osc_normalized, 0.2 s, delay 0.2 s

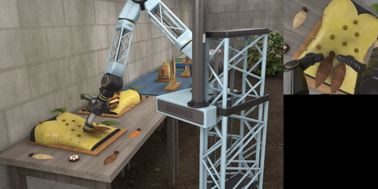R 482 455 897, 45 36 -82, 78 -61 16, 36, tips 0 -31 158, 30 125 157, 0 28 160, -30 125 157. Base. Camera -791 1042 1399, 77 -58 -25, -61 -79 -4

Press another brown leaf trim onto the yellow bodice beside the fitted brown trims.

[-0.140, -0.017, 0.001, -0.012, 0.001, -0.189, 0.53, 0.000, 0.000, 0.000, 0.000, 0.000, 0.000, 0.000, 0.000, 0.000, 0.000, 0.000, 0.000, 0.000, 0.000, 0.000]
